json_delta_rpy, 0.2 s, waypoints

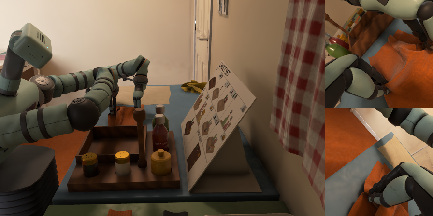R 477 193 32, 0 1 -100, 0 100 1, 0, tips 12 29 105, 18 38 104, 4 42 106. L 587 193 32, 0 0 -100, 1 100 0, 0, tips 11 -30 105, 18 -42 105, 5 -39 106. Base. Camera 693 -913 482, 0 93 -37, 100 -1 -2

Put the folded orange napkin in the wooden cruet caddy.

{"right": {"position": {"x": -1.0, "y": -1.5, "z": 21.6}, "rotation": {"roll": -0.7, "pitch": 0.1, "yaw": 0.0}, "thumb": {"thumb_x": 3.0, "thumb_y": 25.1, "thumb_z": -10.6}, "index": {"index_x": -3.1, "index_y": -13.6, "index_z": -6.5}, "middle": {"middle_x": 0.0, "middle_y": -8.5, "middle_z": -4.6}}, "left": {"position": {"x": -0.9, "y": -1.7, "z": 21.4}, "thumb": {"thumb_x": 3.7, "thumb_y": -23.6, "thumb_z": -9.7}, "index": {"index_x": -1.6, "index_y": 14.5, "index_z": -7.4}, "middle": {"middle_x": -1.0, "middle_y": 7.8, "middle_z": -4.7}}, "base": {"forward": 0.1, "left": -0.1, "turn_left": 0.0}}
